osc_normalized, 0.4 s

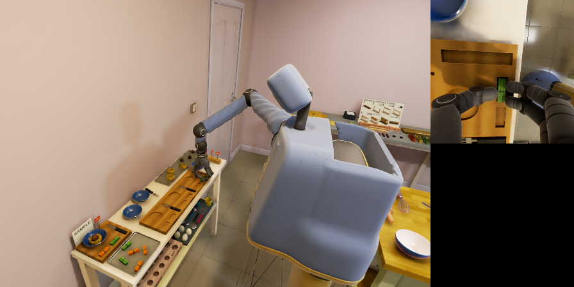R 591 -386 33, -6 0 -100, -100 4 6, 13, tips 0 -19 159, 15 16 160, -15 16 160. Base. Camera 74 839 994, 30 -84 -46, -93 -36 5

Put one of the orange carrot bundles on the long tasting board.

[0.002, 0.007, 0.057, 0.000, 0.000, 0.000, 0.79, 0.000, 0.000, 0.000, 0.000, 0.000, 0.000, 0.000, 0.000, 0.000, 0.000, 0.000, 0.000]
